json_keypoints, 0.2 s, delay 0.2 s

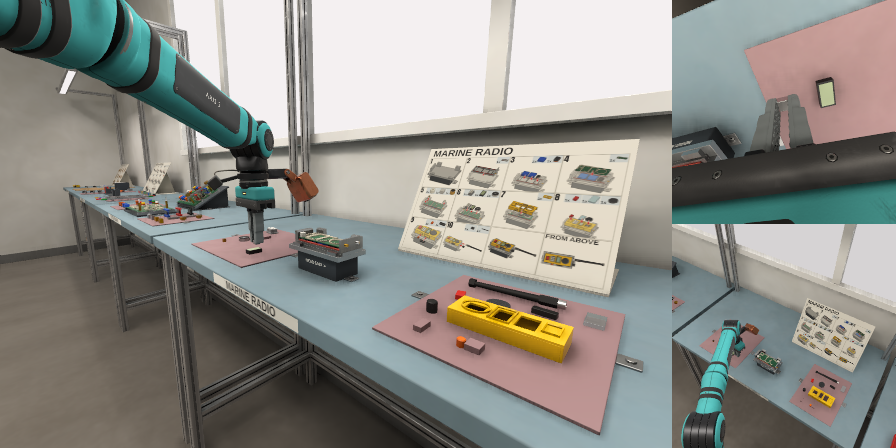R 598 413 51, 0 0 -100, 1 100 0, 11. Camera 277 -254 216, 64 75 -18, 76 -65 -1
{"arm": {"points": [598.2, 412.9, 171.3, 598.4, 397.4, 51.4, 598.5, 428.2, 51.3]}}

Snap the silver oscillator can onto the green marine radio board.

{"arm": {"points": [649.5, 321.1, 233.1, 650.0, 311.1, 113.1, 649.0, 331.1, 113.1]}}
